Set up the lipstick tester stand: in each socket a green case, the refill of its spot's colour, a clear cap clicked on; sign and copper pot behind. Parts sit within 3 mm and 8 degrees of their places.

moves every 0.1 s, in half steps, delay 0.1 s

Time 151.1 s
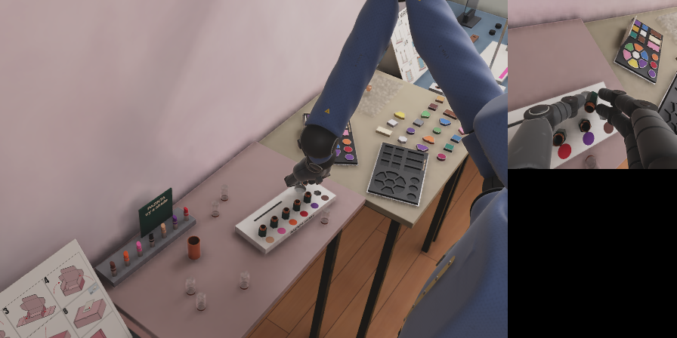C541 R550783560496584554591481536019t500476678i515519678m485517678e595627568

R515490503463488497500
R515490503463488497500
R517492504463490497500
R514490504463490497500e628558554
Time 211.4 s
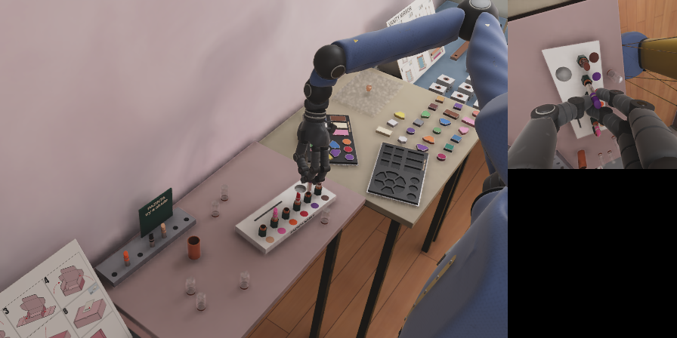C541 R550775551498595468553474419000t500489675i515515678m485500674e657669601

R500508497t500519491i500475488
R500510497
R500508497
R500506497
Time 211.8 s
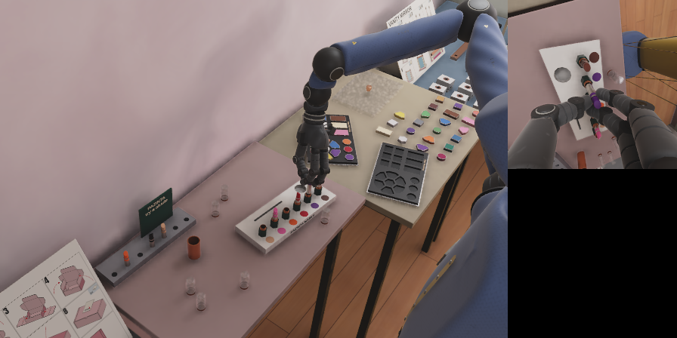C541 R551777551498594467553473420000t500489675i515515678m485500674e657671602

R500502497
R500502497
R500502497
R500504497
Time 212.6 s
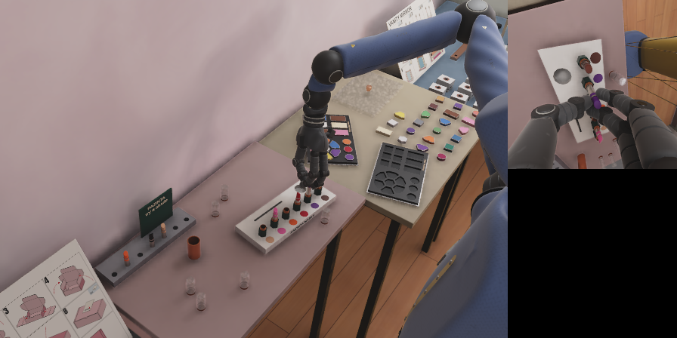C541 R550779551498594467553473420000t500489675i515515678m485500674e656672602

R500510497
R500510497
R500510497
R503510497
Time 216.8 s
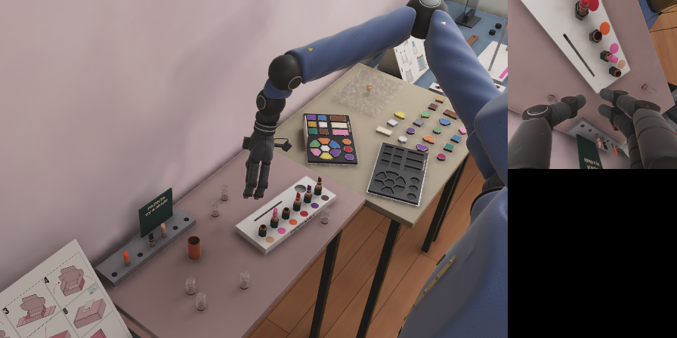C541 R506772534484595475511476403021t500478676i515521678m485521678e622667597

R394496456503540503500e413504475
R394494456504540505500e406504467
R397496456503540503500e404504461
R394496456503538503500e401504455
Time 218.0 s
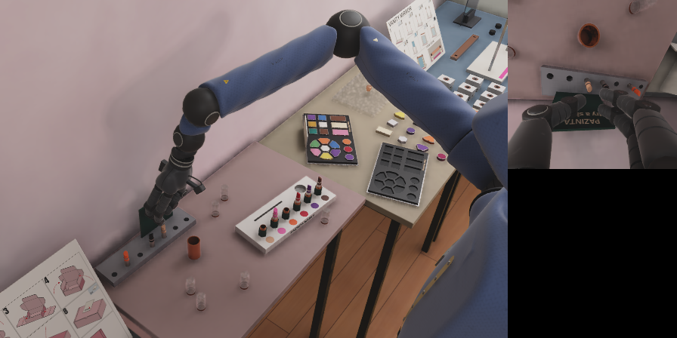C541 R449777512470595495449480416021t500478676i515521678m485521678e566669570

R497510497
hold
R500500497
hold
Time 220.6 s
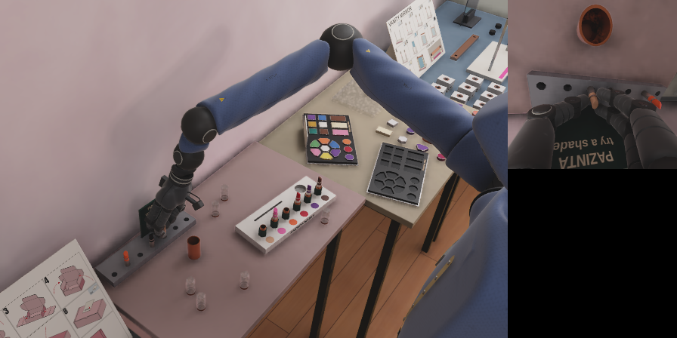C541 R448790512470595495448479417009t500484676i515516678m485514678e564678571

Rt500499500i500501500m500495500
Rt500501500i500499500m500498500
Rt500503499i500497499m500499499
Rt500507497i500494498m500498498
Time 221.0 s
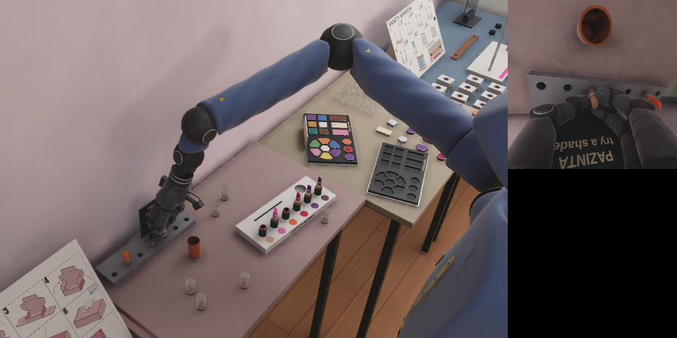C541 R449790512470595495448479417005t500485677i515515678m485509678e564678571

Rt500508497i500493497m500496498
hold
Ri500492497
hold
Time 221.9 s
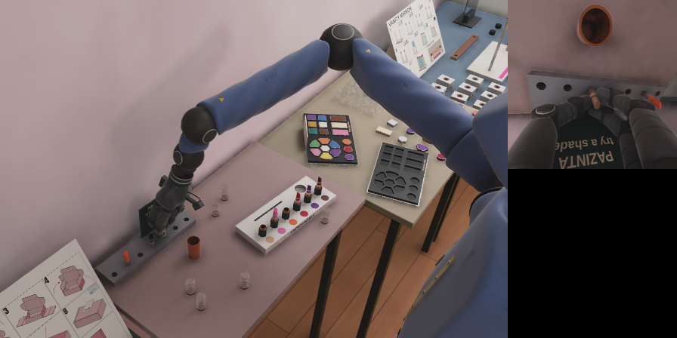C541 R448790512470595495448479417000t500489675i515515678m485502675e564678571

R509456498500498500500m500491496
R523454499499494498500t500520490i500476490
R552462503499488498500
R580470505499484498500
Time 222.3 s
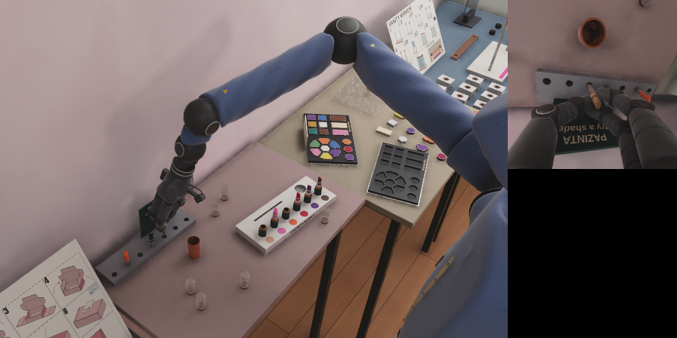C541 R452781512470595494451479416000t500490675i515515678m485500674e570671573

R599476505497480500500e577488550
R606478504497476500500e585488551
R606480504497474500500e590490550
R606482504496474498500
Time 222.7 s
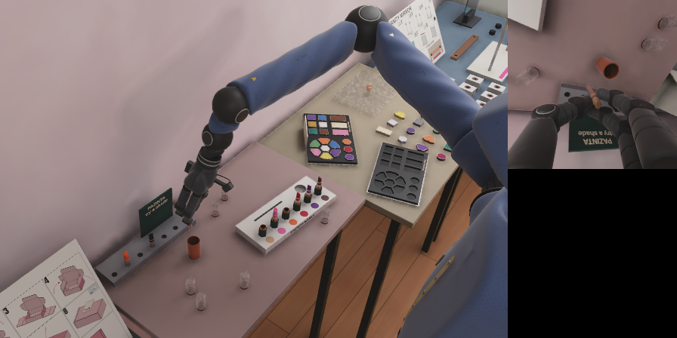C541 R472777514471595488464478409000t500490675i515515678m485500674e587668584

R606482504496474498500
R607482506497474497500
R606482504497474497500e591498536
R603482504495476497500e593498532
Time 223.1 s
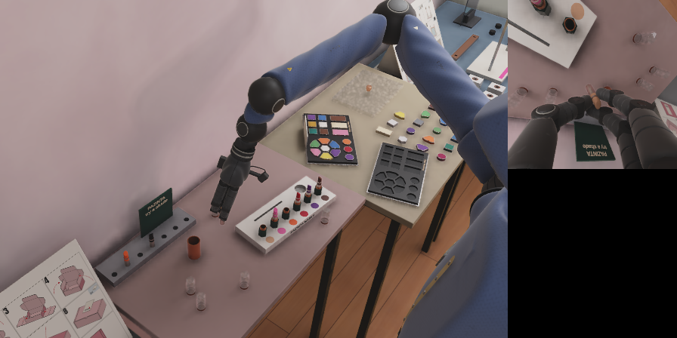C541 R492774516474595482479476405000t500490675i515515678m485500674e602668591

R598486504495478497500e586504527
R585492504497482497500e575506523
R559504502499488498500e549512514
R536514499499492498500i500475489e529514509
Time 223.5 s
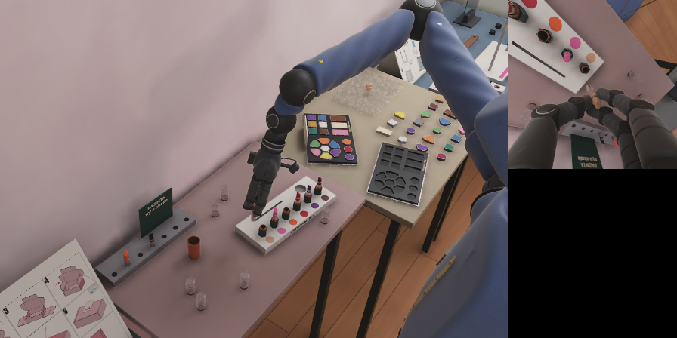C541 R512771517477594476493474404000t500490675i515515678m485500674e620667597

R516518497
R506514498
hold
R500500497
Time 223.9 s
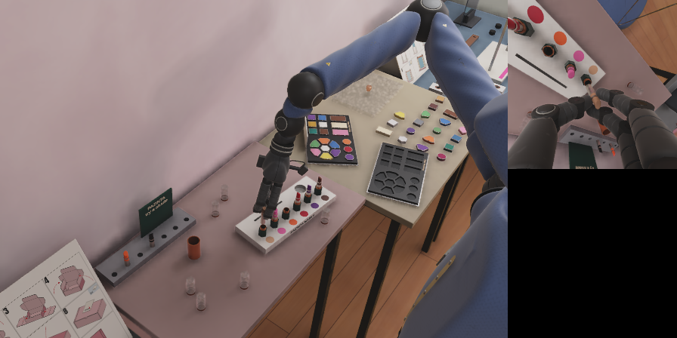C541 R517774517479594475497474404000t500490675i515515678m485500674e623669598

hold
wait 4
R500498497499500498500
R503502497496500498500
R503508497496500498500
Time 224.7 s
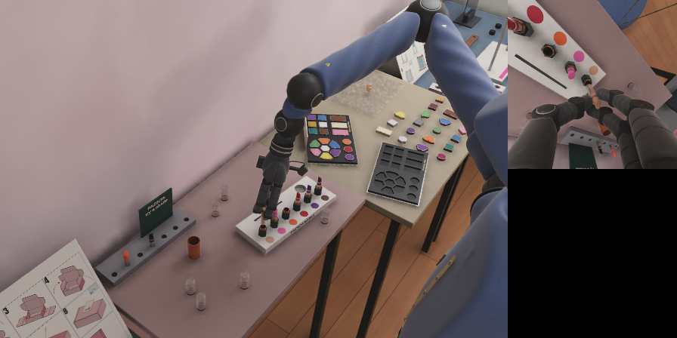C541 R517775517479594474496473404000t500490675i515515678m485500674e623670598

R502510499
R500508497
R500506497
R500504497
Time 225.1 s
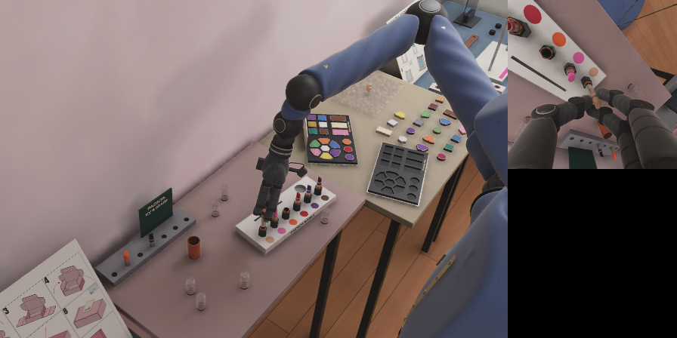C541 R517777517480594473496471404000t500490675i515515678m485500674e623672599

R502504499
R502504499
R500504497
R500504497t500519491i500474488
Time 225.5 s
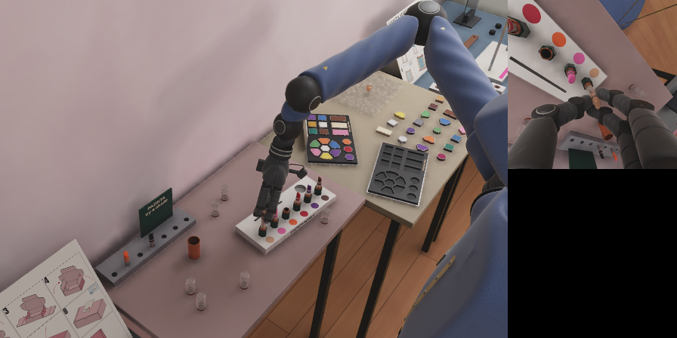C541 R517778517480594473496471404000t500490675i515515678m485500674e623673599

R500504497500500500500
R500506497
R500508497
R500510497
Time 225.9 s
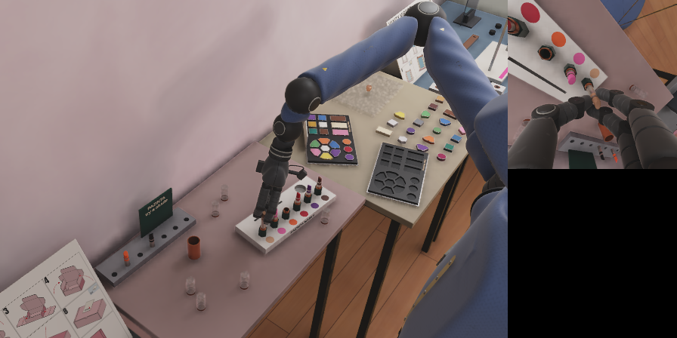C541 R517779517480594472496471404000t500490675i515515678m485500674e623673599

R500510497
R500510497
R500510497
R500510497
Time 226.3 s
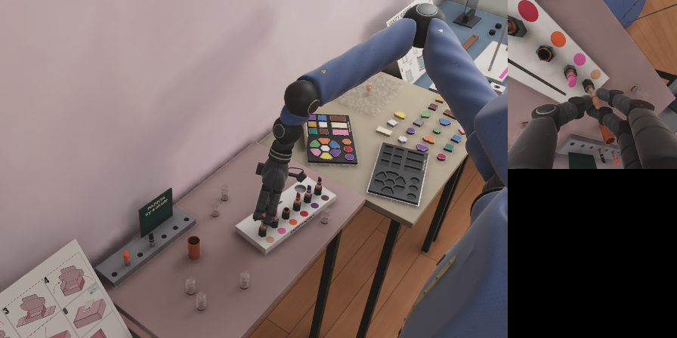C541 R517782517480594472496471404000t500490675i515515678m485500674e622675599

R500510497
R500510497
R500510497
R500510497
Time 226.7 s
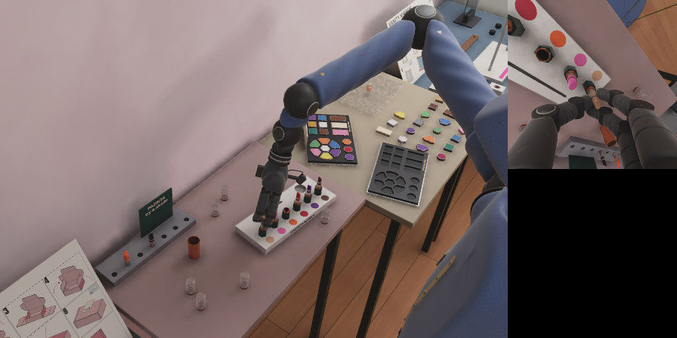C541 R517784517480594472496471404000t500490675i515515678m485500674e622676599

R500508497
R500506497
R500508497500500500500e500502500
R500498497e504504502
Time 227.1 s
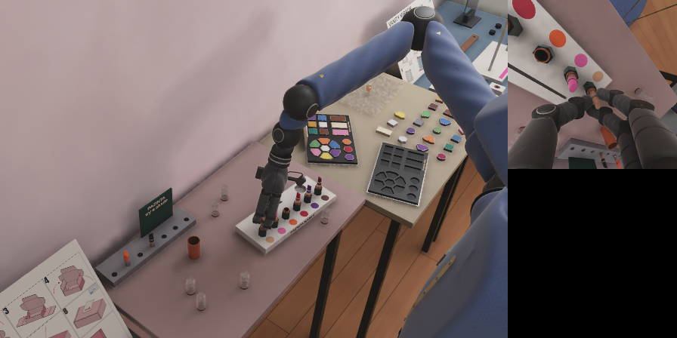C541 R517785517480594472496471404000t500490675i515515678m485500674e622676599

hold
hold
hold
Ri500473487m500491495
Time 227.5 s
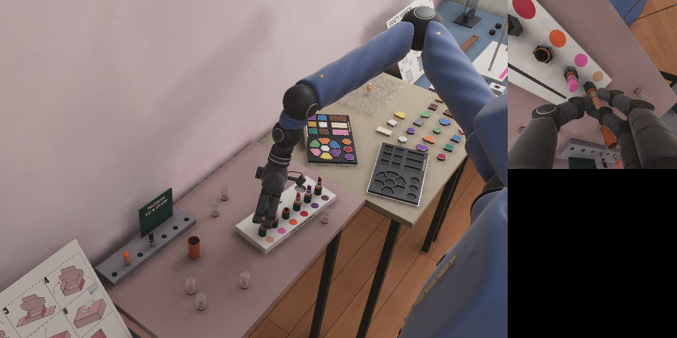C541 R517785517480594472496471404000t500490675i515515678m485500674e622677599

hold
Rt500518492i500475488
Rt500509496i500487495m500496498
Rt500499500i500500501m500501500
Rt500498500i500501500m500502500
Rt500497500i500502500m500503500
Rt500496500i500503499m500504500
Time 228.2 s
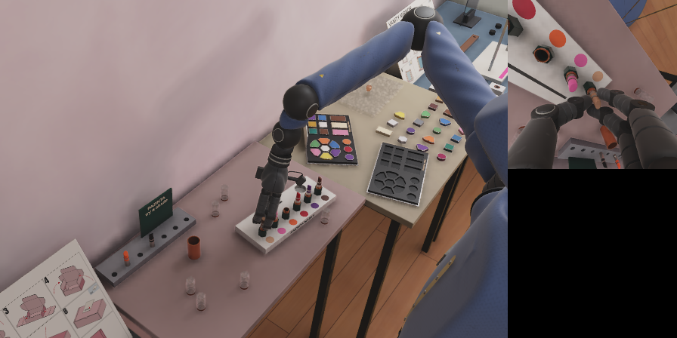C541 R517785517480594472496471404000t500488676i515517679m485501674e622677599

Rt500491500i500507499m500513502
Rt500491501i500507500m500515503
Rt500494501i500503500m500513503
Ri500499500m500508502
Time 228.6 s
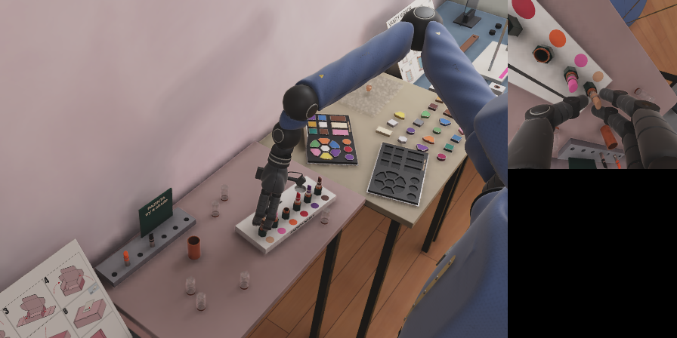C541 R517785517480594472496471404015t500480676i515523678m485512676e622677599

Rm500505501
R502484499i500498500m500503501
R502466499
R488450492
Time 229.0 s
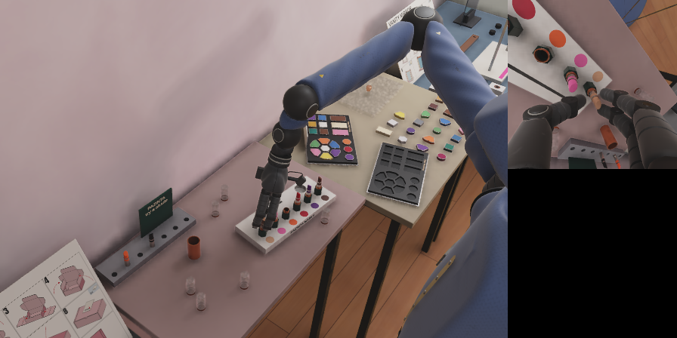C541 R517784517480594472496471404021t500478677i515522678m485520678e622676599

R467442483502498499500
R438452477503494497500
R413474466503492497500e404472464
R395492460505492496500e388478458
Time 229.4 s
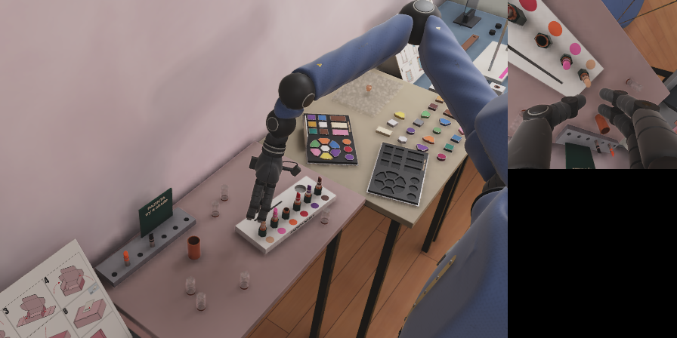C541 R508773514482594473498472404021t500478677i515521678m485521678e610669594

R393496460506492498500e383484450
R394494459506492498500e389486447
R395494460507492499500
R395494460507490499500
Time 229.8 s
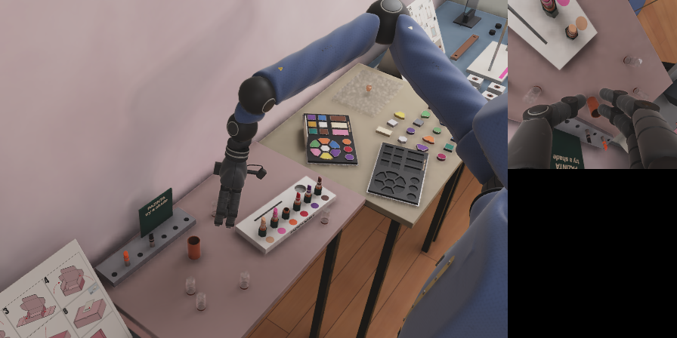C541 R488773507486596474503475403021t500478677i515521678m485521678e592666586

R395496460507490499500
R393494460507490499500e396490421
R394496459509490498500e398488414
R394494459509492498500e401492408
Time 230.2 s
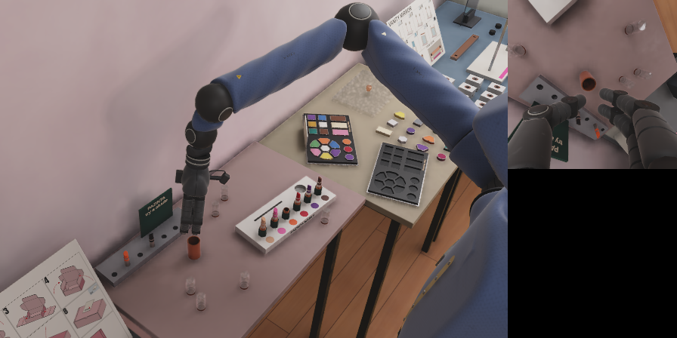C541 R463773498490597478511479403021t500478677i515521678m485521678e563663565

R395496460506492498500e405496404
R394496462506492498500e409502399
R394498462507492499500e411506392
R406508464506492500500
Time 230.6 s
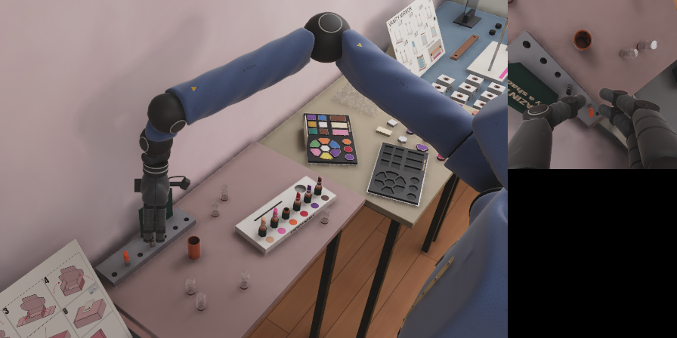C541 R441772490494598482516483403021t500478677i515521678m485521678e544662544

R426516471504494502500
R454524484504498502500
R477522491
R492518497501500502500
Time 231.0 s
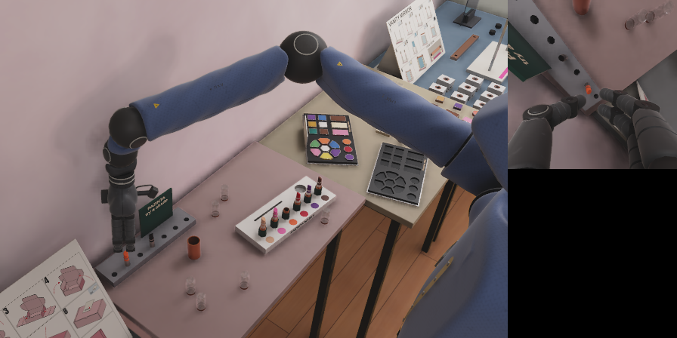C541 R428776486495599484520485403021t500478677i515521678m485521678e536665533

R499514498
R502508499
hold
hold
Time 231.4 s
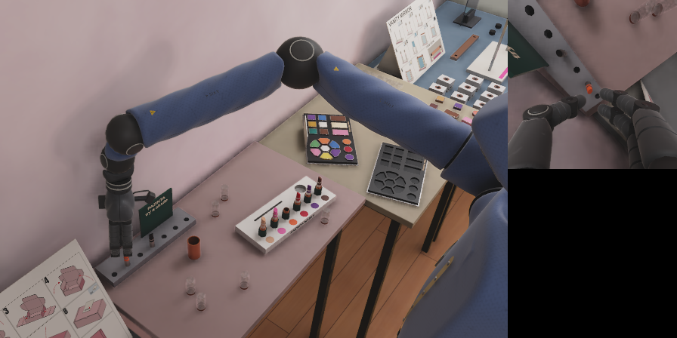C541 R426779485495599484520485403021t500478677i515521678m485521678e534667532

hold
hold
R500516500
R500532500
R499544498
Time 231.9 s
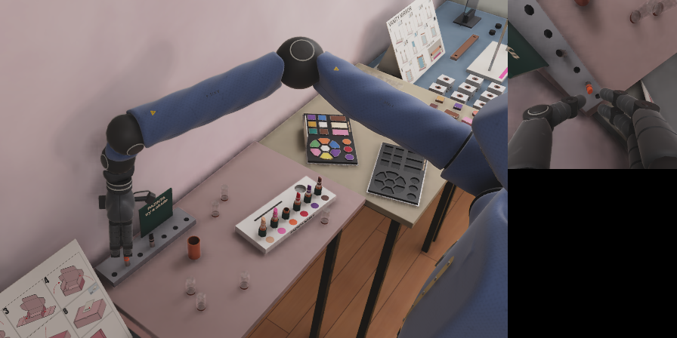C541 R426780485495599484520485403021t500478677i515521678m485521678e534668532

R499540498
R502534499
R502520499
R502508496
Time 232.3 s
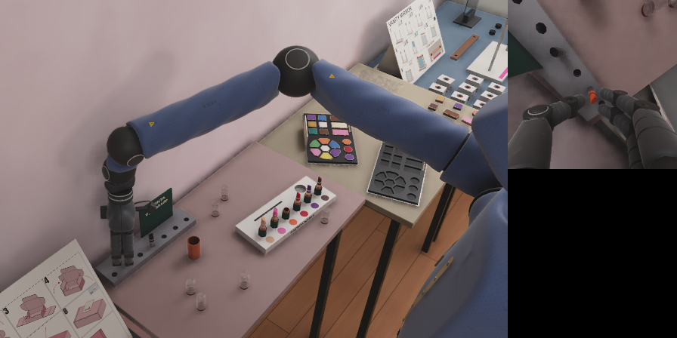C541 R426790486495599484520485403021t500478677i515521678m485521678e533674532

hold
hold
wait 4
Rt500505500i500495500m500495500
R499498498
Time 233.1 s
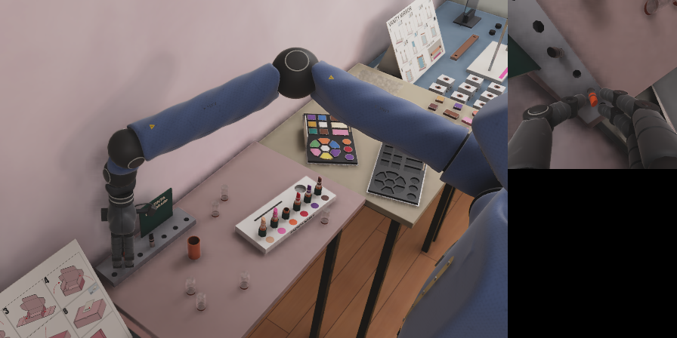C541 R426790486495599484520485403021t500478677i515521678m485521678e533674532

Rt500505500i500495500m500495500
Rt500505500i500495500m500495500
Rt500505500i500495500m500495500
Rt500505500i500495500m500495500
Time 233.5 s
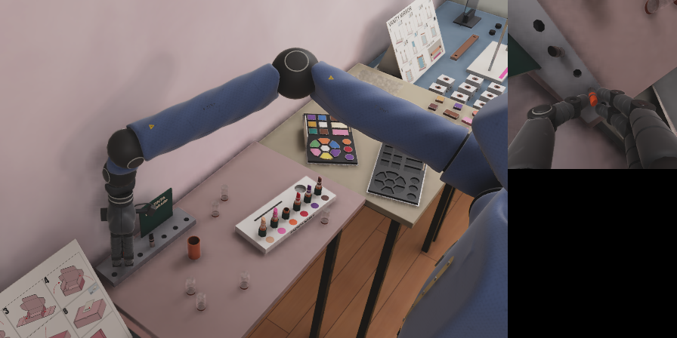C541 R426790486495599484520485403009t500484677i515516678m485515678e533675532

Rt500499500i500500499m500495500
Rm500495500
Rt500504498i500495498m500499499
Rt500508497i500493498m500498498
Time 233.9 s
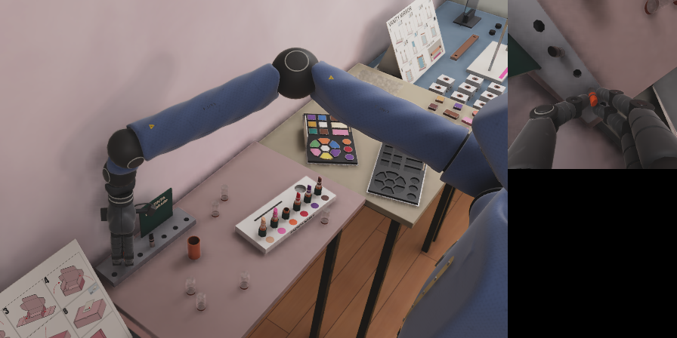C541 R426790486495599484520485403006t500484677i515515678m485509678e533675532

Rt500511496i500492498m500497498
Rt500509497i500492498
Ri500491497
Ri500490497
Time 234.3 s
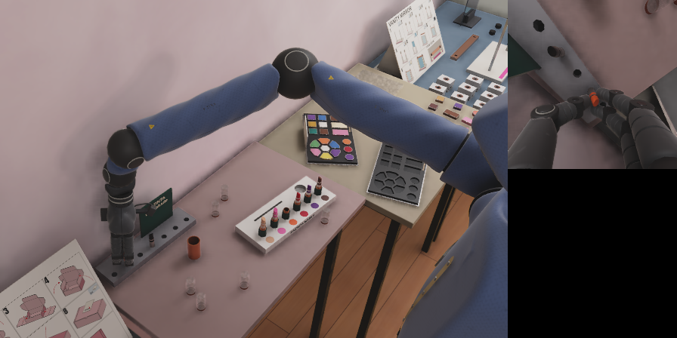C541 R426790486495599484520485403000t500488676i515516679m485506676e533675532

hold
hold
hold
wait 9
Rt500512495i500485494m500495498
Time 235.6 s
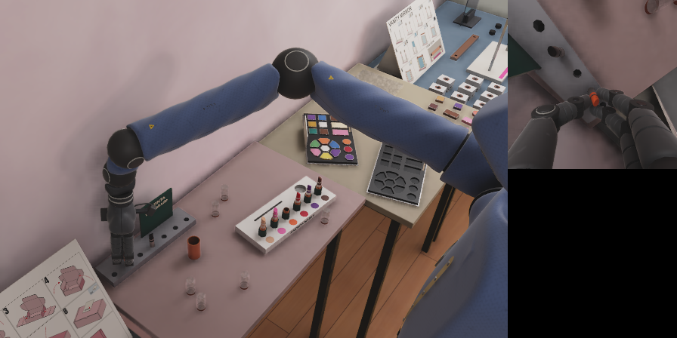C541 R426790486495599484520485403000t500488676i515515679m485506676e533675532

R502496499t500520489i500478490m500489494
R502482499t500523488i500476489m500487494
R502468499i500475488
R503454497502498499500e500474487
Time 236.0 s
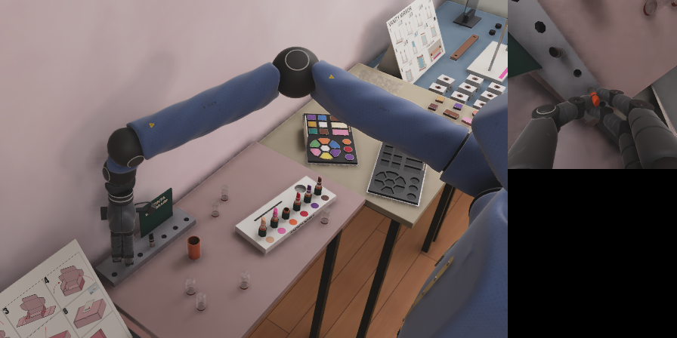C541 R426788486495599484520485403000t500490675i515515679m485500674e533674532

R508446501502496499500e505464490
R528432508500492500500
R551428520499490498500
R573436530499488498500
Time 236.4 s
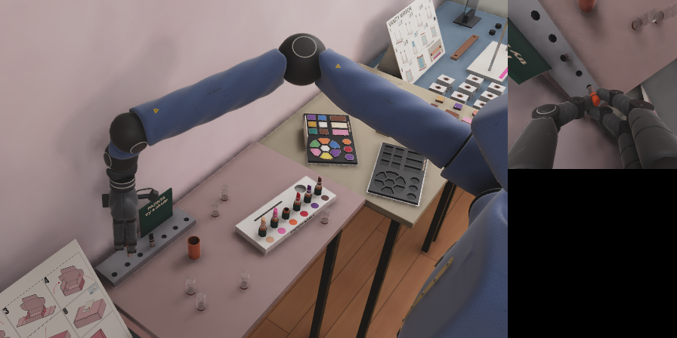C541 R430777487495599484524486404000t500490675i515515679m485500674e536666533

R586454537500488497500
R595468540499486496500
R596476539497486497500e564472566
R599486539497486497500
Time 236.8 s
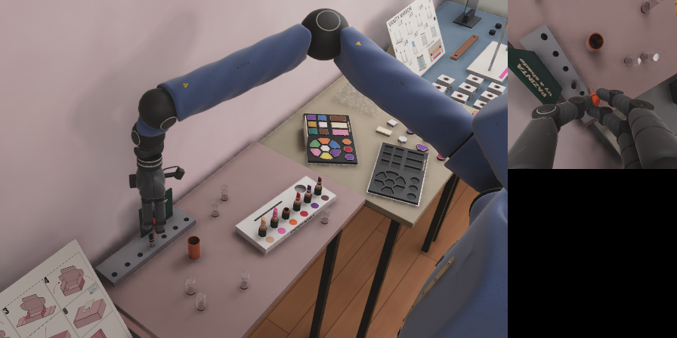C541 R450767497498599483533485407000t500490675i515515679m485500674e552655551

R602490539499484496500
R602496539499484496500
R600496541499484496500
R599496542499484496500e570488551
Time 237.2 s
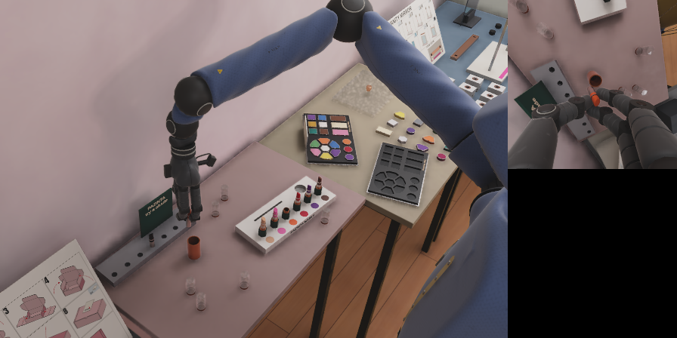C541 R468766504501598482542484411000t500490675i515515679m485500674e564652561

R600496541498482494500e569488547
R600496541498482494500e570488545
R599494539499484496500e573492546
R599494539499484496500e576492543
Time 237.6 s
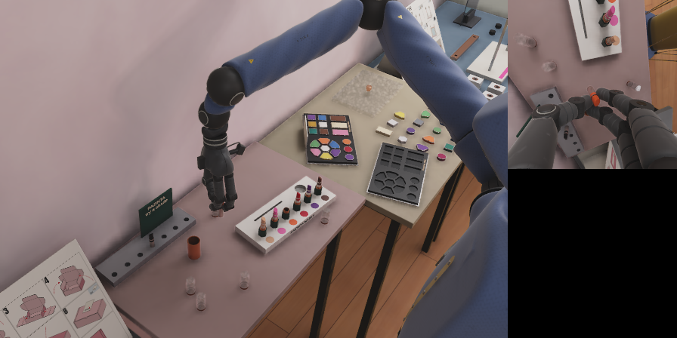C541 R489765514505598481552482417000t500490675i515515679m485500674e580649572

R600496541499484496500e578492539
R599496542499484496500t500521489i500474488e579492538
R599496539499486496500e581496536
R598500540499486496500e580500535
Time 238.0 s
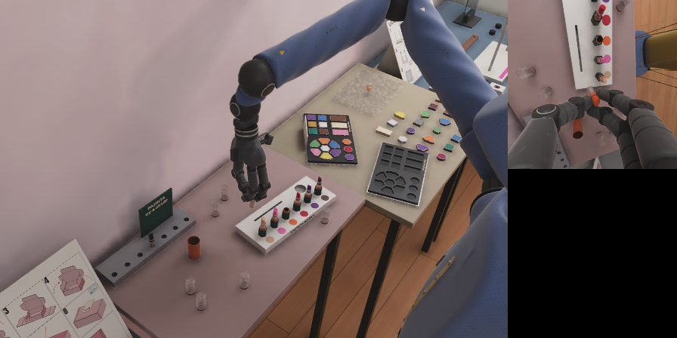C541 R510765523508598481561480423000t500490675i515515679m485500674e597647581

R596508539500486497500e578506533
R585520535500488497500e567514529
R572532528500490497500e550522525
R543536516e526522518
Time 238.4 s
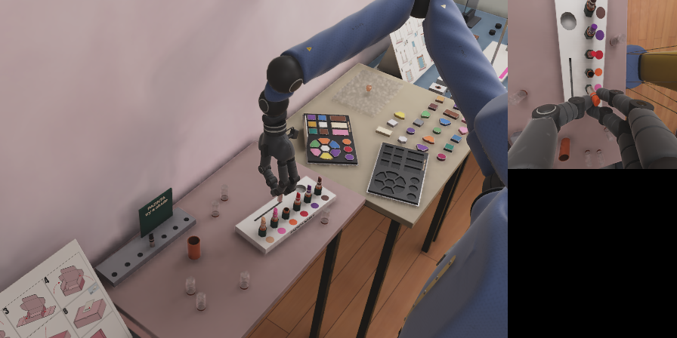C541 R531769532511598482568479429000t500490675i515515679m485500674e616649589

R521532506500496497500e506518510
R506522500e497514505
R502514499
hold
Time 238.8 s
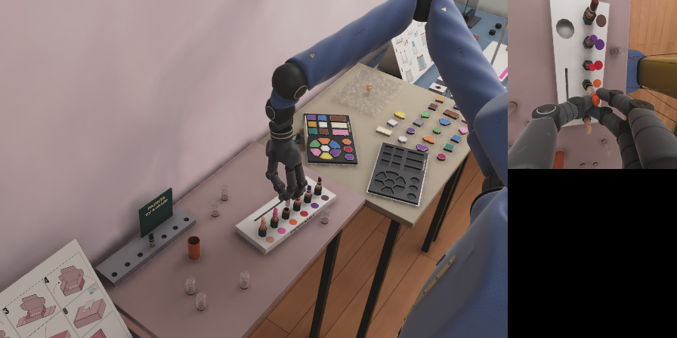C541 R533775533513597482569478431000t500490675i515515679m485500674e617651591

hold
hold
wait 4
R499500496
R498502494501500502500t500520490i500473487
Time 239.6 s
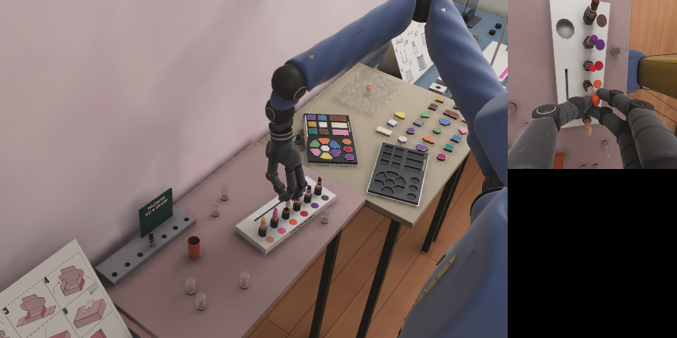C541 R533775533513597482569478431000t500490675i515515679m485500674e617652591

R498506494504500502500
R500508494
R502508496
R500506497
